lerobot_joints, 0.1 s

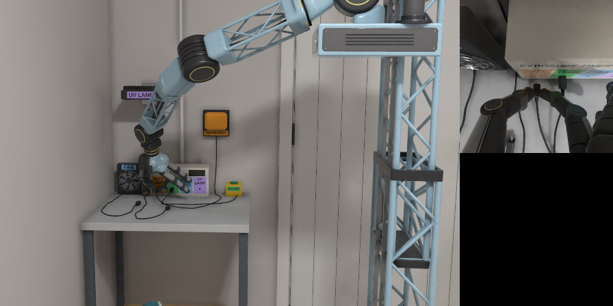R joints 2 110 -61 52 63 32 141, 761 -491 50, 2 -49 -87, -100 -2 -1, 8, tips 0 -16 175, 30 126 155, 0 15 178, -30 126 156. Torso joints 902. Base. Camera 242 1682 534, 10 -98 -15, -99 -10 0
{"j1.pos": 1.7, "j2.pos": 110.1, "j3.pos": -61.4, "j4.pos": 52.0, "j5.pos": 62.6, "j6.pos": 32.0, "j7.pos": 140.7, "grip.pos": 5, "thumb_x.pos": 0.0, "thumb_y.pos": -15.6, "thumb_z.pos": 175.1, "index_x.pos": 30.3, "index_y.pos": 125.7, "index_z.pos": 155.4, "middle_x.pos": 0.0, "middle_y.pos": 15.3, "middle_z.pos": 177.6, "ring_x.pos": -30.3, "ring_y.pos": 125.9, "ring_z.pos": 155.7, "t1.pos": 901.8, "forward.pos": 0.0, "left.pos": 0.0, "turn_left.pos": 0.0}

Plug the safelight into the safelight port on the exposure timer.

{"j1.pos": 2.4, "j2.pos": 109.9, "j3.pos": -61.0, "j4.pos": 51.5, "j5.pos": 62.6, "j6.pos": 31.5, "j7.pos": 139.1, "grip.pos": 0, "thumb_x.pos": 0.0, "thumb_y.pos": 14.6, "thumb_z.pos": 158.8, "index_x.pos": 30.3, "index_y.pos": 125.4, "index_z.pos": 155.8, "middle_x.pos": 0.0, "middle_y.pos": -30.4, "middle_z.pos": 148.2, "ring_x.pos": -30.3, "ring_y.pos": 126.6, "ring_z.pos": 155.8, "t1.pos": 901.8, "forward.pos": 0.0, "left.pos": 0.0, "turn_left.pos": 0.0}
